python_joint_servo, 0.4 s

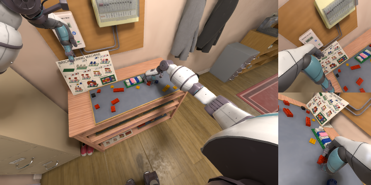R joints 46 41 -29 80 68 -60 -34, 755 -342 808, 0 1 -100, 74 67 0, 25, tips 22 36 153, 33 81 154, 9 82 154. L joints 87 39 -49 115 52 -105 55, 688 129 1249, 0 0 -100, -100 0 0, 119, tips 22 14 152, 30 -130 154, 6 -130 154. Torso joints 528. Camera 150 -25 1497, 59 -21 -78, -33 -94 0
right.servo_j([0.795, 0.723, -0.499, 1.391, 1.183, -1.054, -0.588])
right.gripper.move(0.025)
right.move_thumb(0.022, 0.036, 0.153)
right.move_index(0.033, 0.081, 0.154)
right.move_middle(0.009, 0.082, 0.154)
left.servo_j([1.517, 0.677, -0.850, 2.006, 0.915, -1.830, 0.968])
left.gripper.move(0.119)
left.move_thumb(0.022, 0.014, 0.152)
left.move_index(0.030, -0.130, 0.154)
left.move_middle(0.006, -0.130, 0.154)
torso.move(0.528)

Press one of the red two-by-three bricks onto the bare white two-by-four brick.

right.servo_j([0.832, 0.694, -0.504, 1.455, 0.999, -1.068, -0.277])
right.gripper.move(0.011)
right.move_thumb(0.026, 0.069, 0.140)
right.move_index(0.031, 0.063, 0.148)
right.move_middle(0.008, 0.065, 0.147)
left.servo_j([1.516, 0.677, -0.851, 2.004, 0.915, -1.829, 0.967])
